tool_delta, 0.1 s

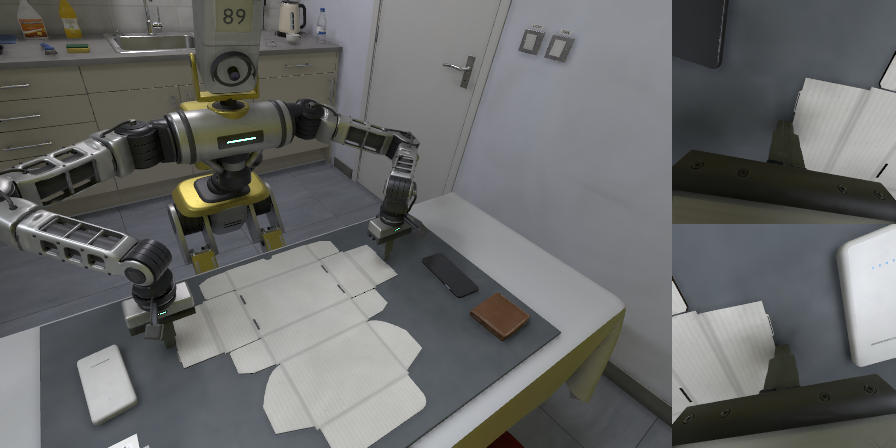R -280 640 445, -1 100 0, -84 -1 -54, 0. L 185 640 742, 0 100 0, -84 1 -54, 0. Base. Camera 1412, 5 59 80, 100 -8 0

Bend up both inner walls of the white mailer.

R500496494501500500501 L500503493500500500501 B500500500
